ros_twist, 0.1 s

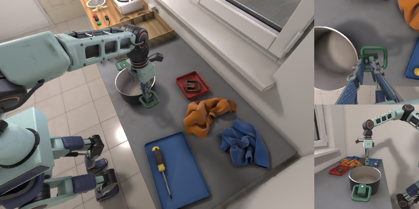R 561 -11 124, 0 0 -100, 25 -97 0, 17. Base. Camera 436 -413 680, 20 49 -85, 87 -49 -7

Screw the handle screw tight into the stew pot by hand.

twist: {linear: {x: 0.001, y: -0.002, z: -0.023}, angular: {x: 0.00, y: 0.00, z: 0.00}}
gripper: {position: 0.017}
cmd_vel: {linear: {x: 0.000, y: 0.000}, angular: {z: 0.00}}
